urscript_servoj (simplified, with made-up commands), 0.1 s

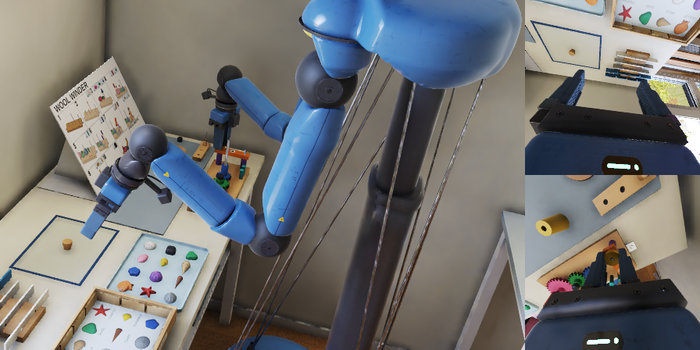R joints 36 4 101 0 -105 165, 388 -440 95, 0 0 -100, -36 -93 0, 25. L joints 13 2 129 6 -106 -10, 482 286 248, 43 0 -90, 0 100 0, 94. Torso joints 706. Base. Camera 31 1371 1071, 10 -86 -50, -97 -20 15
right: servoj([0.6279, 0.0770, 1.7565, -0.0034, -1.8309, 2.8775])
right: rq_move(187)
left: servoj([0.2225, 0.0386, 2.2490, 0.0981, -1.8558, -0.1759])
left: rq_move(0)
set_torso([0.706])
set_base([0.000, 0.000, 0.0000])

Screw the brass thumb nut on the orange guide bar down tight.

right: servoj([0.6277, 0.0764, 1.7477, -0.0037, -1.8218, 2.9202])
right: rq_move(255)
left: servoj([0.2203, 0.0400, 2.2480, 0.0966, -1.8565, -0.1746])
set_base([0.000, 0.000, 0.0002])
